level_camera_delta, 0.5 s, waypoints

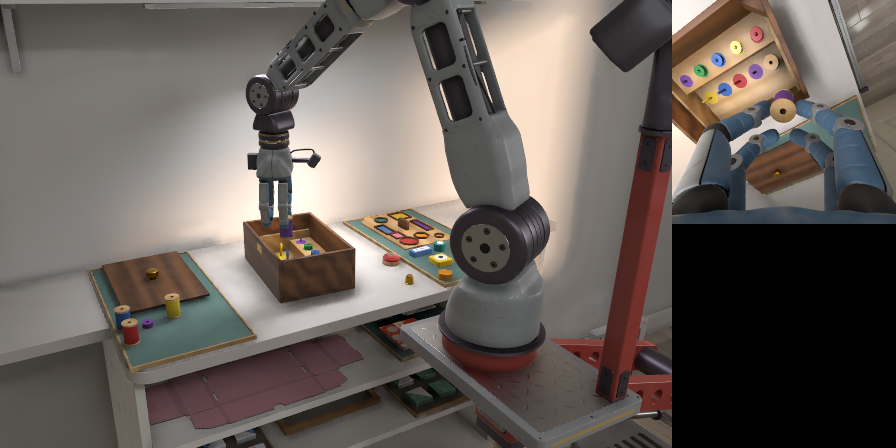R -120 430 1178, 0 100 0, -3 0 -100, 24, tips 19 -20 147, 18 19 147, -18 14 145, -18 -14 145. Base. Camera 601, 0 35 94, 100 0 0

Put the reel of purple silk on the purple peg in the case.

R525526564501508499484t500508498i500490497m500497499r500503499 B500500500
